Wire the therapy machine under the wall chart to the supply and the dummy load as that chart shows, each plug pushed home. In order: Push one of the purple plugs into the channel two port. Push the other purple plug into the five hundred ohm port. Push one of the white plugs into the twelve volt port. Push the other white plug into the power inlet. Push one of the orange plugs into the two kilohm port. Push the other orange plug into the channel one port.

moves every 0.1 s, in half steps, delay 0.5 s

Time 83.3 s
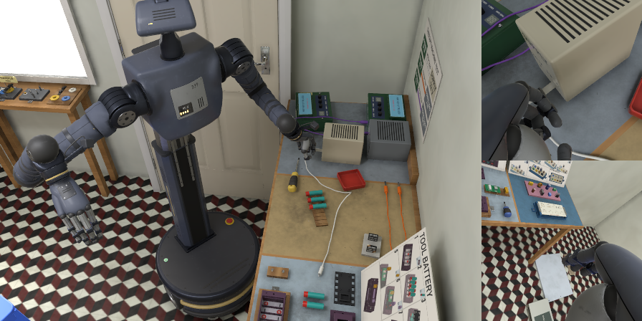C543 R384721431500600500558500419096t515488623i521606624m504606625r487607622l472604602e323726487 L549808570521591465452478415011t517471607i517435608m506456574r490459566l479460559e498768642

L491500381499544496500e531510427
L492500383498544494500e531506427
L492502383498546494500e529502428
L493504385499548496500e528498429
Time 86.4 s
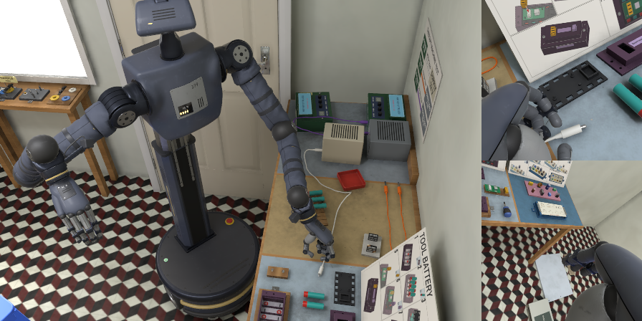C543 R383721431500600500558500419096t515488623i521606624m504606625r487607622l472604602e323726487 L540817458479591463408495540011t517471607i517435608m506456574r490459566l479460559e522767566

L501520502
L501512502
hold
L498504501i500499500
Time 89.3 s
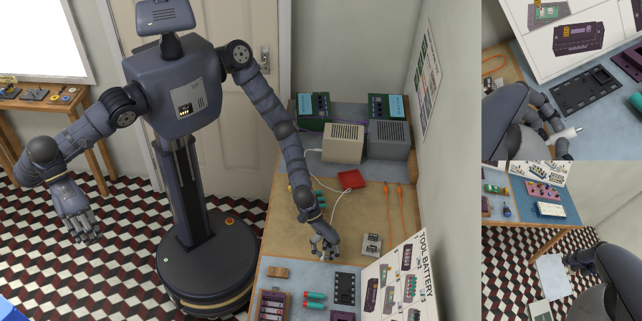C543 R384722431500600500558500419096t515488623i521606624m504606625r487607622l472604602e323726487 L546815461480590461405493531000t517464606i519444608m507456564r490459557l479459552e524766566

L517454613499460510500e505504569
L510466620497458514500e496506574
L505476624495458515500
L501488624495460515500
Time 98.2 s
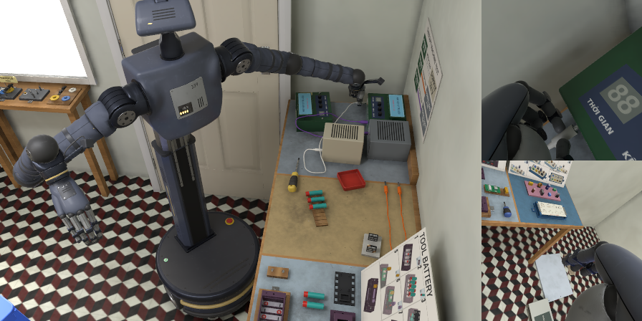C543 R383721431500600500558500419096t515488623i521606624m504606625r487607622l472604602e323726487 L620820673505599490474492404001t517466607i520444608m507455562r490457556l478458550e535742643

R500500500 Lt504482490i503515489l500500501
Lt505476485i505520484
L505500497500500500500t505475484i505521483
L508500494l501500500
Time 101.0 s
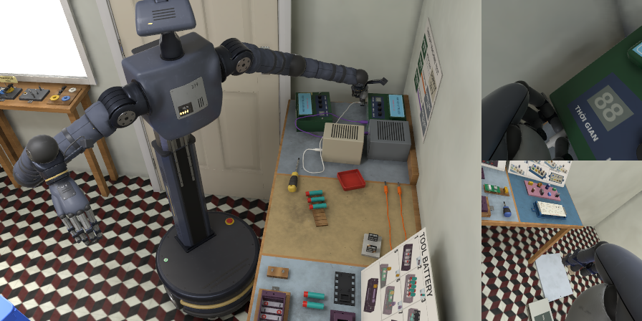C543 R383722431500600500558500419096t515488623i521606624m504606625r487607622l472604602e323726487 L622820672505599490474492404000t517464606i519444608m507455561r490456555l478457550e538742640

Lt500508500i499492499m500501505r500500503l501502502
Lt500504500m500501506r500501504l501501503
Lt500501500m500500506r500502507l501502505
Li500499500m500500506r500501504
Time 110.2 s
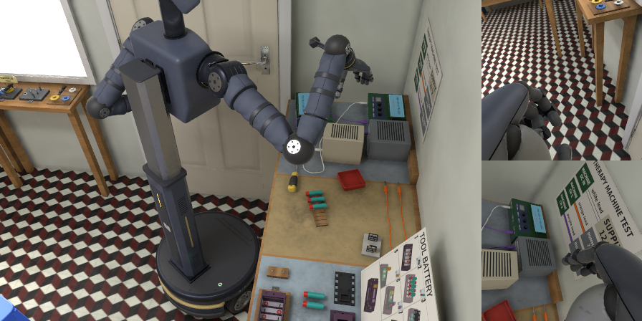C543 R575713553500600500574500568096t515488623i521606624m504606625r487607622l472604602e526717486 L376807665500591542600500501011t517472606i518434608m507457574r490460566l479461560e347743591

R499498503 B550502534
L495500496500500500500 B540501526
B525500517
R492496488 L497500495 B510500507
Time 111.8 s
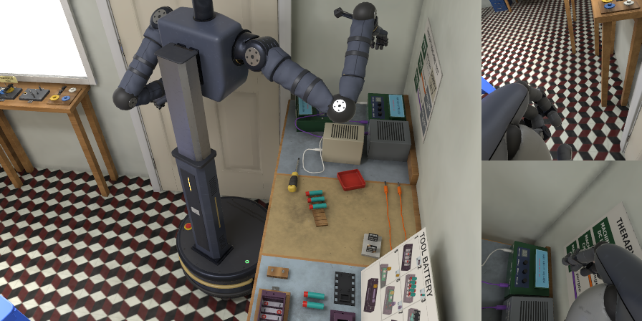C543 R600713606500600500561500579096t515488623i521606624m504606625r487607622l472604602e564717531 L385807681492591541598500518011t517472606i518434608m507457574r490460566l479461560e370743603

Rt499482489i500520487m500517489r500512493l499509494
Rt501481486i500518485m500518487r500519486l499513490
Rt500487489i500511489m500511491r500514489l497518483
Rt498494494m500508493l498513487
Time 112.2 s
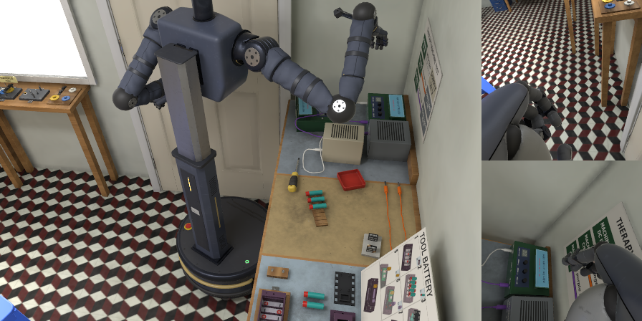C543 R600713606500600500561500579096t515488623i521606624m504606625r487607622l472604602e564717531 L385807681492591541598500518011t517472606i518434608m507457574r490460566l479461560e370743603

Ri500502498r500506495
Rl499504495
R499504498t502504504i500495505m500495505r500496504l502495505
R496516498500498500500t502511508i500490509m500490509r500495504l502495505
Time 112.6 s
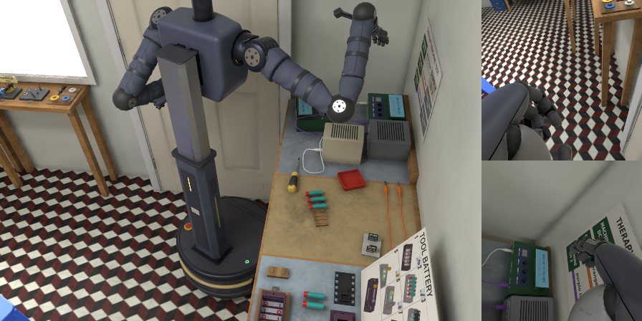C543 R600713605500600500561500579096t515467610i521626611m504625613r487623611l471615595e564717531 L385807681492591541598500518011t517472606i518434608m507457574r490460566l479461560e370743603

R492536496501494502500t502509506i500496502m500497501r500494504
R486562493501490502500t501500500i500496503m500497502r500496503l500498502
R481582489502486503500t500499500i500497502m500497503r500496504
R478596485502484503500t499500500m500496504r500497503
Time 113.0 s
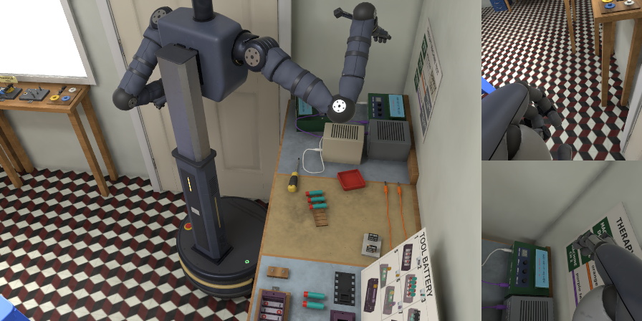C543 R600713605500600500561500579096t513464607i521629607m504630608r487630605l469624585e564717531 L385807681492591541598500518011t517472606i518434608m507457574r490460566l479461560e370743603

R477606484501482504500t500503502l500501499
R474608486501482504500t500505503i500497502m500498501e425562487
R474608486502482503500t500515507i500490504m500494501
R476608485502482503500t500501500i500501500m500500499
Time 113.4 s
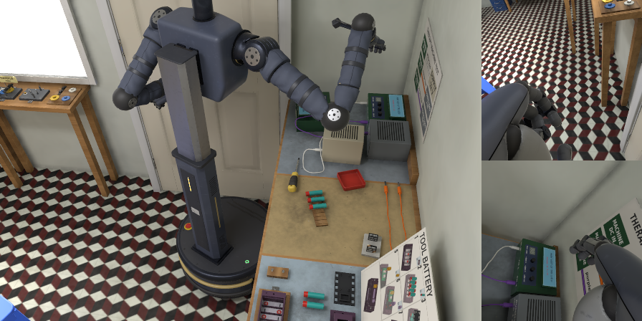C543 R598723604499600501556500583096t516471613i521622614m504623614r487623611l472616593e560725530 L385807681492591541598500518011t517472606i518434608m507457574r490460566l479461560e370743603

R476608485502482503500t500496498i500504498m500502499
R476608485502482503500
R476604485502484503500
R480594487502486503500
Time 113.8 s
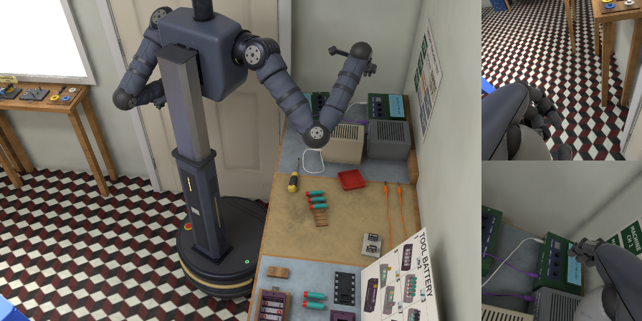C543 R593746601496600501545501589096t515475616i521618617m504619617r487621613l472615594e545741529 L385807681492591541598500518011t517472606i518434608m507457574r490460566l479461560e370743603

R482580488502486503500
R487558492501490502500
R492534496500494500500
R496514498
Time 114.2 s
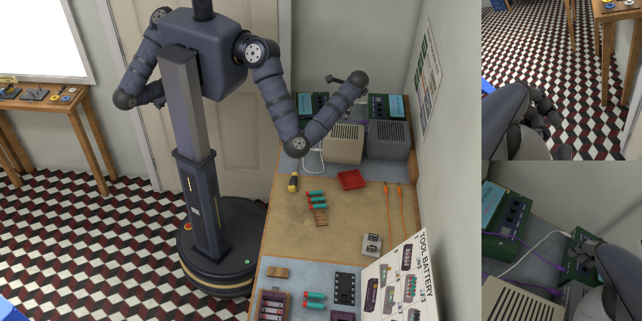C543 R587770597492600502532500595096t515475615i521619616m504620617r487621613l472615594e529750528 L385807681492591541598500518011t517472606i518434608m507457574r490460566l479461560e370743603

R497504499
hold
hold
R500514500499500503500
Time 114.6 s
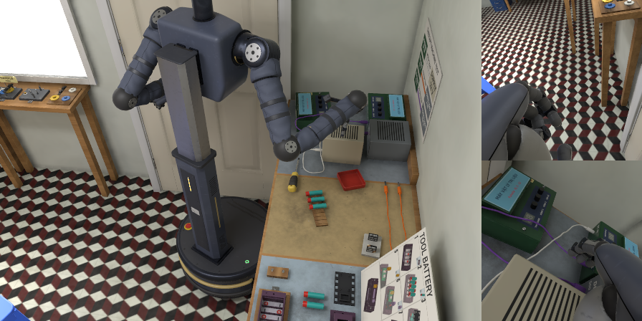C543 R584786595490599503523500597096t515474615i521619616m504620617r487621613l472615594e521753528 L385807681492591541598500518011t517472606i518434608m507457574r490460566l479461560e370743603

R500530500
R501538502
R503538501
R500534500
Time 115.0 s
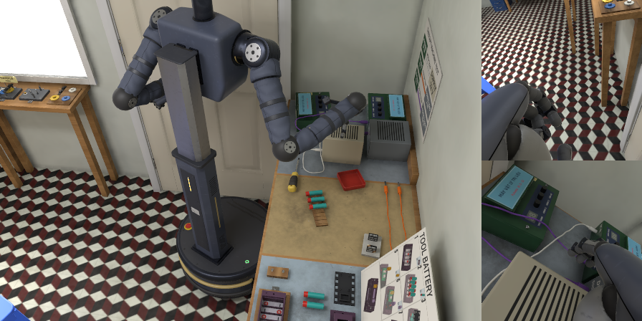C543 R583787595490600503523500597096t515474615i521619616m504620617r487621613l472615594e520753528 L385807681492591541598500518011t517472606i518434608m507456574r490460566l479461560e370743603

R500528500
R500516500
hold
R500500500
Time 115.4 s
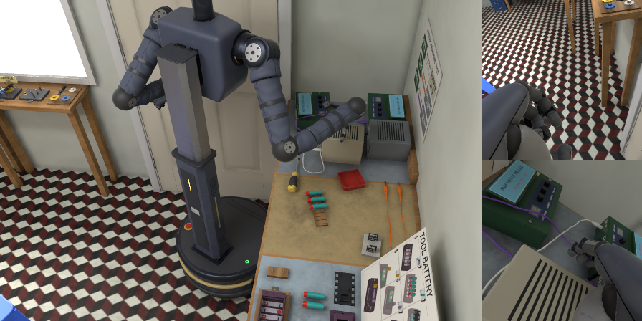C543 R583794595489599502523500597096t515474615i521619616m504620617r487621613l472615594e520754529 L385807681492591541598500518011t517472606i518434608m507457574r490460566l479461560e370743603

hold
Rt500502502i500496503m500497503r500495503l500496503
Rt500505503i500495503m500496503r500494504l500495504
Ri500495503m500495503l500495504
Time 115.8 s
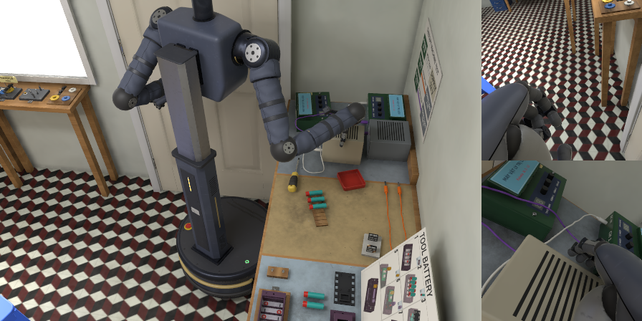C543 R583799595489599502523500597096t515474615i521619616m504620617r487621613l472615594e519755530 L385807681492591541598500518011t517472606i518434608m507457574r490460566l479461560e370743603

Ri500495503m500495503r500495503l499492505
Rt500502501m500495503r500495503l499493505
Rt500502501i500496503m500496503r500495503l500498502
Rt500503502i500496503m500495503r500495503
Rt500505503i500494503m500495503r500495502
Rt500505503i500497501m500495502r500495501
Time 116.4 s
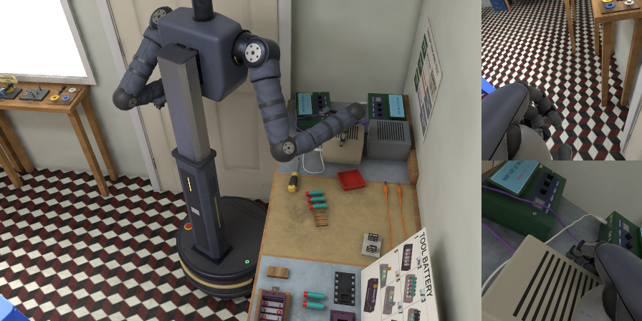C543 R583799595489599502523500597096t515479618i521614619m504615620r488615617l473608600e519755530 L385807681492591541598500518011t517472606i518434608m507457574r490460566l479461560e370743603

Rt500505503m500494501r500495500
Rt500501500m500495500r500495500
Rt500503501m500501500r500499500l499499501
Rt500521505i500490503m500497500r500497501
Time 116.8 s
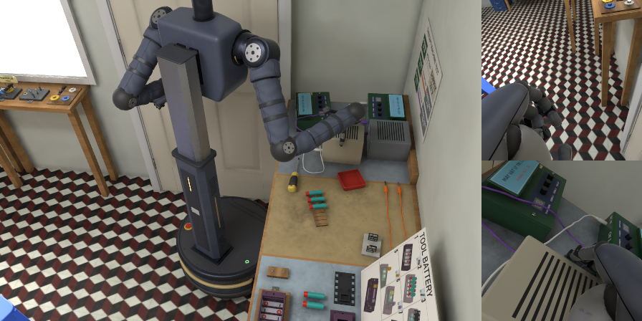C543 R583798595489599502523500597096t515482620i521611622m504609624r488608621l472604602e519755530 L385807681492591541598500518011t517472606i518434608m507456574r490460566l479461560e370743603

R498502497500502500500t501539506i499481505m500491501r500494501l500498501
R499500498t502552503i499474505m500486501r500492502
R500494500m500485501r500491502
R500488500l500498501
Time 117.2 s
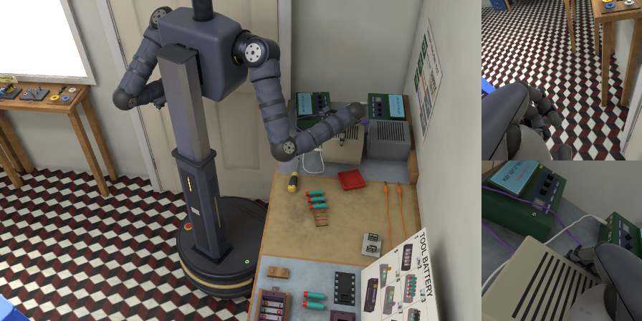C543 R583798595489599502522500597096t515483621i521609622m504604625r488604621l472604603e519755530 L385807681492591541598500518011t517472606i518434608m507457574r490460566l479461560e370743603

R500480500t502549502
R500474500
R500466500t502551502m501486501r501493502l500499500
R499462503
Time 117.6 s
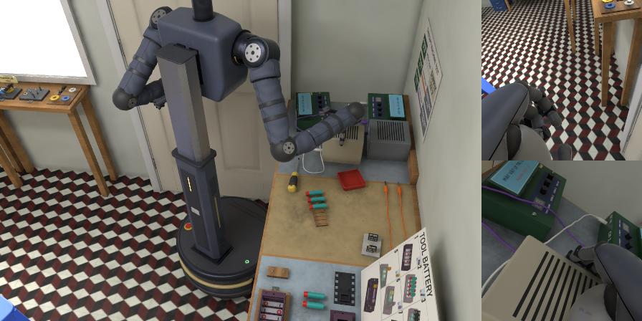C543 R583798595489599502523501597096t514487623i521607623m504605625r487604621l472604602e519755530 L385807681492591541598500518011t517472606i518434608m507457574r490460566l479461560e370743603

R499462506l500501499
Rt501550501r501494501
R497458502
R498460501
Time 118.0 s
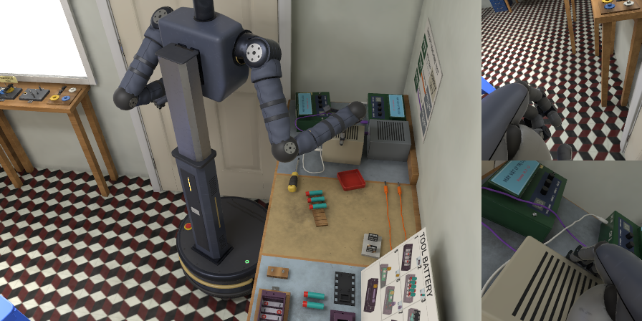C543 R583797595488599501523501597096t515488623i520607623m503605626r487605621l472604602e519755529 L386807681492591541598500518011t517472606i518434608m507457574r490460566l479461560e370743603

hold
hold
R493522493t503533486i500464497m500467495r500496500
Rt503527483i500461493m500469495
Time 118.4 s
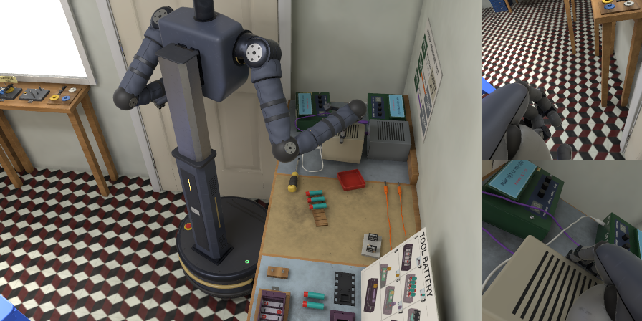C543 R583795595488599502523501597096t516489623i520607623m504606626r487606622l472605601e519754529 L386807681492591541598500518011t517472606i518434608m507457574r490460566l479461560e370743603

Rt502519486i500464492m500473495r500497500
R493504478t501508494i500470491m500478495r500496500
Rt500501502m500486498
R496530483t500502502i500482495m500490499r500496500
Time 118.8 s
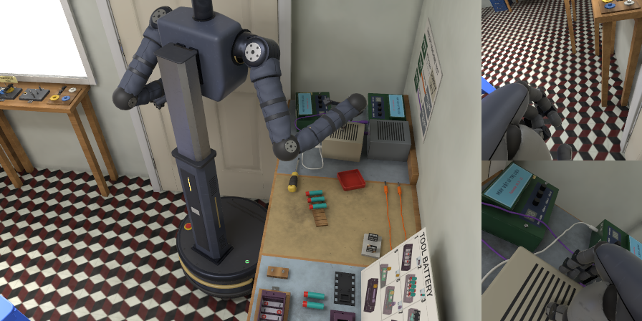C543 R584789597490599503523499597039t517537624i520591627m504592626r488600623l472605601e521753528 L385807682492591541598500518011t517472606i518434608m507457574r490460566l479461560e370743603

R496532491t500504499i500482494m500491498r500496500
R496512486r500496500
Rt500505498i499479492m500489497r500496499
Rm500489497r500496499
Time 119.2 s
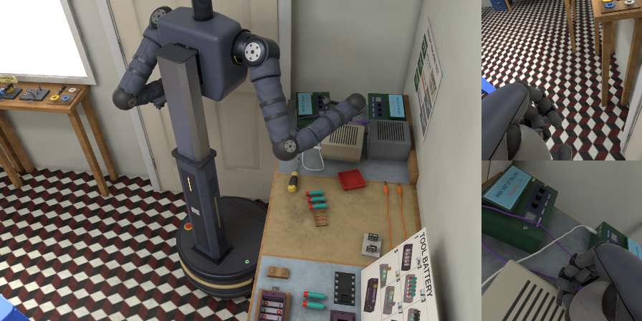C543 R584789597491599504523498597000t519559610i520564623m504563622r488595623l472605601e521753528 L385807682492591541598500518011t517472606i518434608m507457574r490460566l479461560e370743603

Rt500507497r500495499
Rr500494500
Rr500494500
Rr500494500
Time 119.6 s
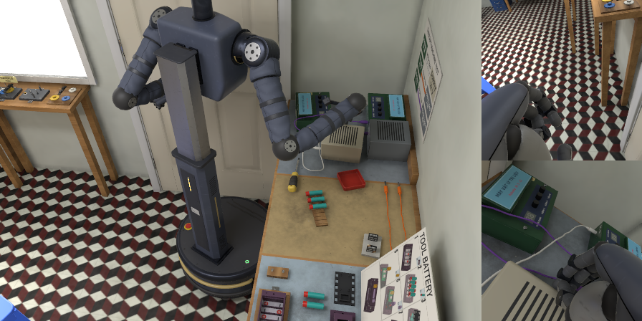C543 R584789597491599504523499597000t519559612i522563624m504562623r488590622l472605601e521753528 L385807682492591541598500518011t517472606i518434608m507457574r490460566l479461560e370743603

Rt501509495i499478492m501490497r500494499
Rr500494499
R495514489i498478491r500495500
Rt500511494i497477491m500489496r500495500
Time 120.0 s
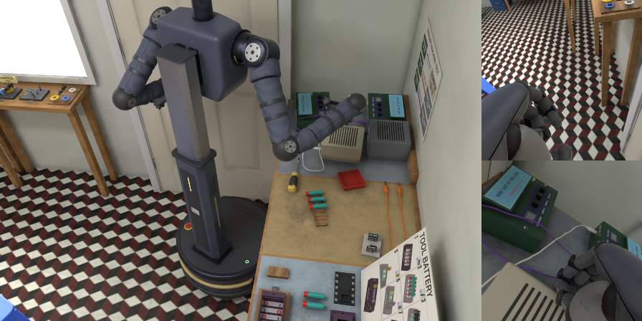C543 R584788596491600504523498597000t519559613i521563624m504560623r488583622l472605601e521753528 L385807682492591541598500518011t517472606i518434608m507457574r490460566l479461560e370743603

Rr500496500
Rt501511493r500495500
R494532487t501512492i497476490m501490496r500496500
Ri496476490m501490496r500496499
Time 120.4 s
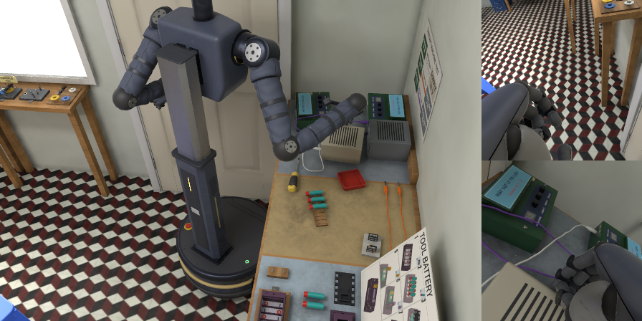C543 R584788596491600504523498597000t519558614i523563625m504559624r488575621l472605601e521753528 L385807681492591541598500518011t517472606i518434608m507457574r490460566l479461560e370743603

Rr500496499
Rt503508495i495485493m500493498
Rt505508495i499483493r500498500
Rt505506497i500485493m501493498r500498500
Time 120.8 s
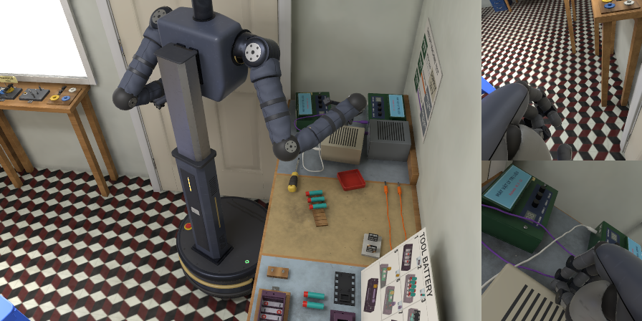C543 R584789597491600504523498597000t520558614i524562626m504557623r488569621l472605601e521753528 L385807682492591541598500518011t517472606i518434608m507457574r490460566l479461560e370743603

Rt504499501i501490495m501495499r500499501
Rt503492505i501494497m501497500r500500501l500501500
Rt501486508i499499499m501499501
Rt499479510i499504501m501501502l500501499
